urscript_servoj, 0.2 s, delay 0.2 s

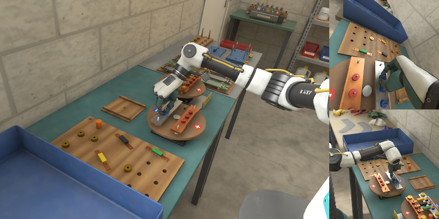R joints 12 62 84 93 -78 -59, 422 -493 82, 0 0 -100, 61 79 0, 4, tips 16 33 124, 17 59 125, 7 45 63, -10 43 55, -22 42 50. Torso joints 396. Base. Camera 252 235 598, 19 -81 -56, -95 -30 12
servoj([0.2120, 1.0850, 1.4602, 1.6162, -1.3679, -1.0245])
rq_move(244)
set_thumb([0.016, 0.033, 0.124])
set_index([0.017, 0.059, 0.125])
set_middle([0.007, 0.045, 0.063])
set_ring([-0.010, 0.043, 0.055])
set_little([-0.022, 0.042, 0.050])
set_torso([0.396])
set_base([0.000, 0.000, 0.0000])

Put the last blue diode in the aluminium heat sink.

servoj([0.1989, 1.1009, 1.4801, 1.6247, -1.3594, -1.0095])
rq_move(255)
set_thumb([0.017, 0.051, 0.117])
set_index([0.019, 0.042, 0.118])
set_ring([-0.011, 0.043, 0.055])
set_base([0.000, 0.000, -0.0001])
